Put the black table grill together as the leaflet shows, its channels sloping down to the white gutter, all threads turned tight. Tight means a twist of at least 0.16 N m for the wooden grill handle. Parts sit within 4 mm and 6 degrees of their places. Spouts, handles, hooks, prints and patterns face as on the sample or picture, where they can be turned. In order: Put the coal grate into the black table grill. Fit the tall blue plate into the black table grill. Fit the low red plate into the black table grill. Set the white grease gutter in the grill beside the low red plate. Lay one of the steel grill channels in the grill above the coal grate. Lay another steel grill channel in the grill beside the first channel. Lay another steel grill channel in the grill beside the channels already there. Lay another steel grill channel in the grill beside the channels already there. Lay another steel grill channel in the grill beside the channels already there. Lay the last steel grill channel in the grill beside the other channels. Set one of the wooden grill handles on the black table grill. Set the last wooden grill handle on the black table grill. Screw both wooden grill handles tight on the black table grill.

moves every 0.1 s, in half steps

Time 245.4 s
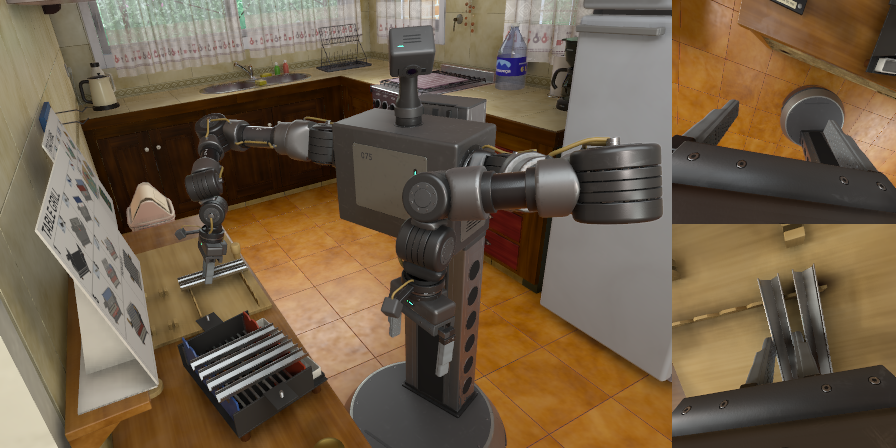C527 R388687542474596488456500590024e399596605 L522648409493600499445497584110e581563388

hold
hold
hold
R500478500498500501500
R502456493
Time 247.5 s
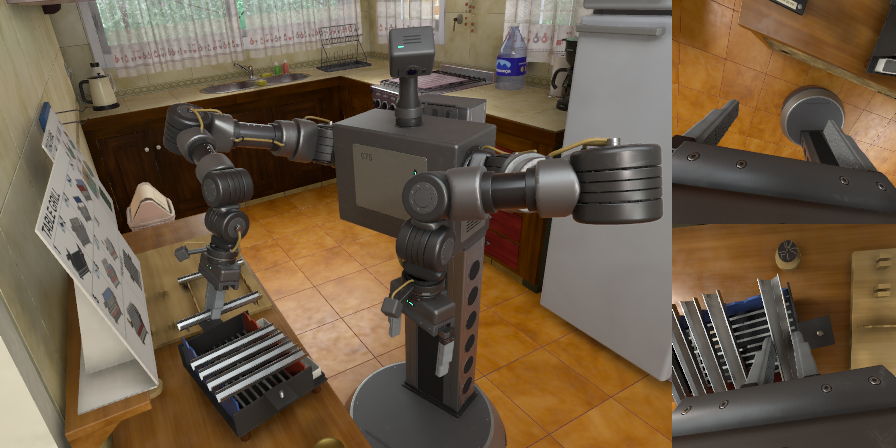C527 R416660461471593478440500580023e405570524 L522648409493600499445497584110e581563388

R532514417498494501500
R523514442500496500500
R511508471
R504502492
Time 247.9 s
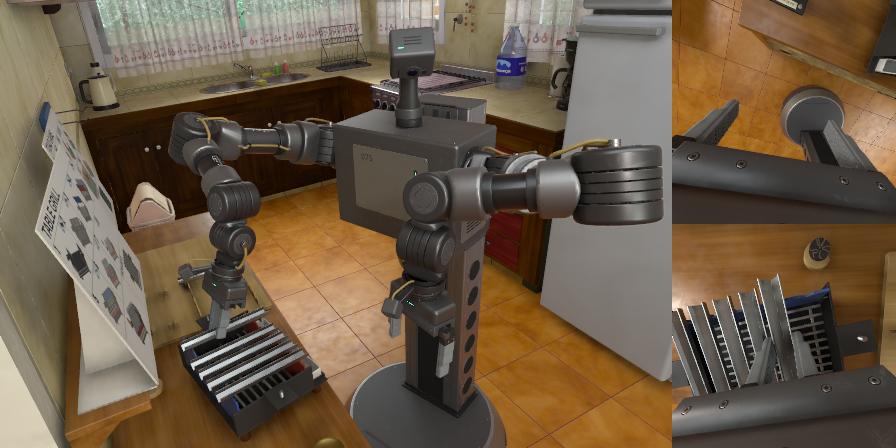C527 R420663450471593478438500578023e411573512 L522648409493600499445497584110e581563388

hold
R500500503
hold
hold
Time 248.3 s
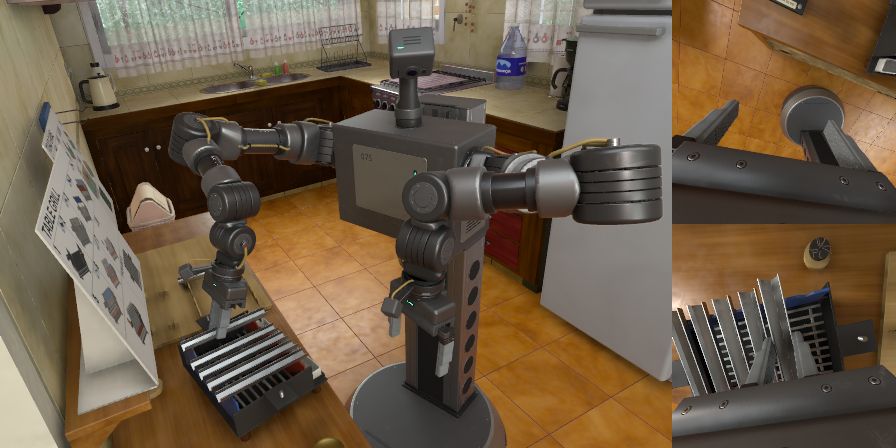C527 R420663450472593478438500578023e411573512 L522648409493600499445497584110e581563388

R497510502
R495520506
R495522506
R497518502
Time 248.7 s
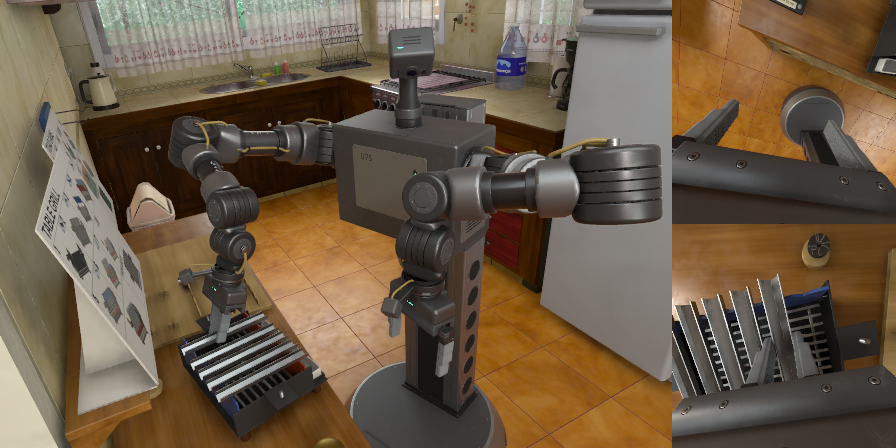C527 R419667451472593478438500578023e410575513 L521648409493600499445497584110e581563388

R500518500
R502516499498500501500
R500510500
hold
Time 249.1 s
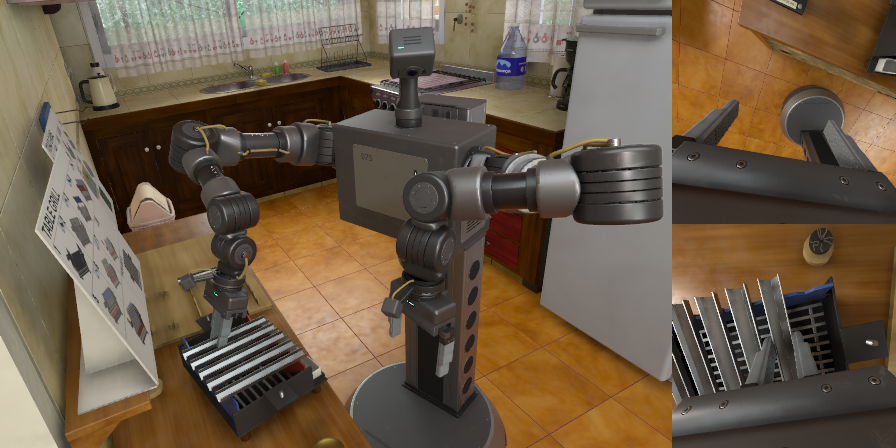C527 R420669451472593477438500578023e410577512 L522648409493600499445497584110e581563388

hold
R500500500500500500500
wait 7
R500500500500500500510
R500500500500500500505
hold
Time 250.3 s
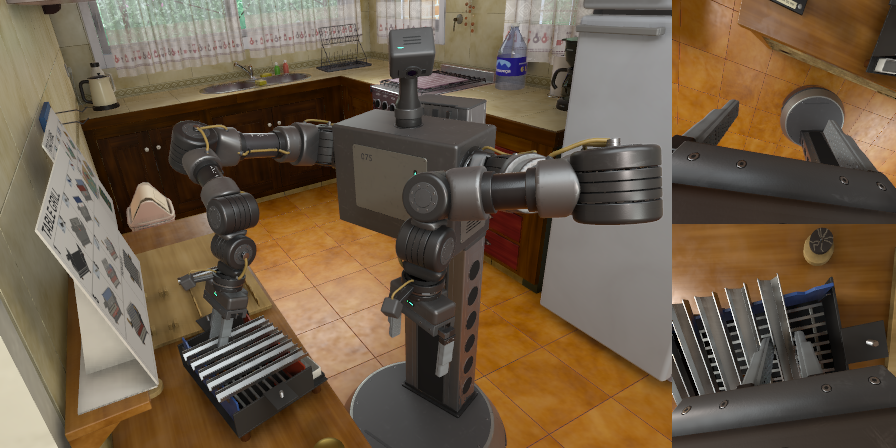C527 R420669451472593477438500578033e410577512 L522648409493600499445497584110e581563388

hold
hold
hold
R500496500
R500488503
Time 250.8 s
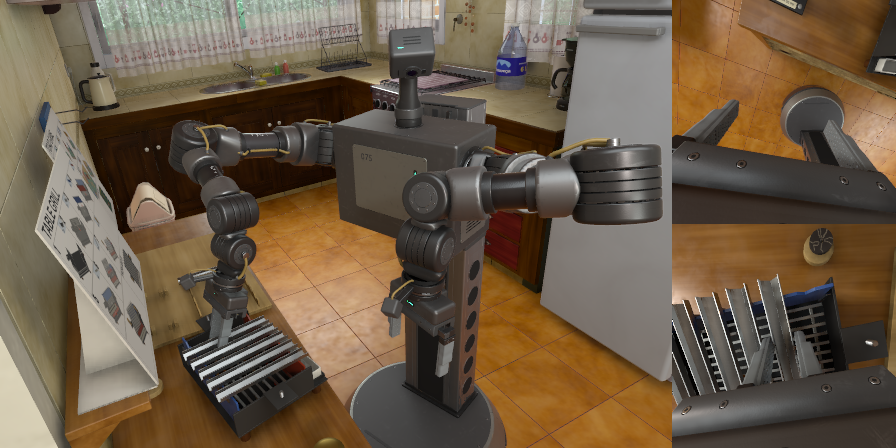C527 R420669451472593477438500578028e410577512 L522648409493600499445497584110e581563388

R498478504
R499472506
R497470510
R493472520502502499500
